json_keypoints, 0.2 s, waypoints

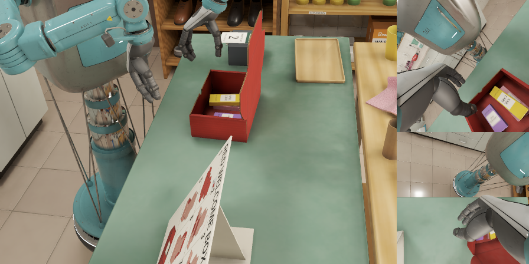R 527 -119 1074, 60 -1 -80, -79 14 -60, 21, tips 15 29 125, 21 65 125, 4 65 125. L 442 118 1054, 24 -3 -97, 84 52 19, 59, tips 15 -10 124, 21 -84 125, 4 -84 125. Base. Camera 1323 -623 1690, -62 49 -62, 66 75 -7
{"right": {"points": [454.2, -117.3, 1169.8, 542.8, -121.7, 1086.5, 510.7, -116.1, 1062.1], "thumb": [15.2, 28.9, 124.6], "index": [21.2, 64.6, 125.4], "middle": [4.1, 64.6, 125.1]}, "left": {"points": [413.2, 122.0, 1170.1, 474.9, 139.0, 1061.1, 408.6, 98.0, 1046.0], "thumb": [15.4, -9.7, 124.1], "index": [20.7, -84.2, 125.2], "middle": [4.2, -84.0, 125.1]}, "base": [0.0, 0.0, 0.000]}

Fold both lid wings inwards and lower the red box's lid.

{"right": {"points": [454.1, -117.4, 1169.7, 542.8, -121.8, 1086.4, 510.5, -116.2, 1061.9], "thumb": [15.3, 28.2, 123.8], "index": [21.1, 65.2, 125.1]}, "left": {"points": [413.1, 122.0, 1169.9, 475.0, 139.3, 1061.0, 408.5, 98.0, 1045.8], "thumb": [15.2, -9.6, 124.1], "index": [20.7, -84.0, 125.2], "middle": [4.5, -84.4, 125.2]}, "base": [0.6, -1.2, 0.003]}
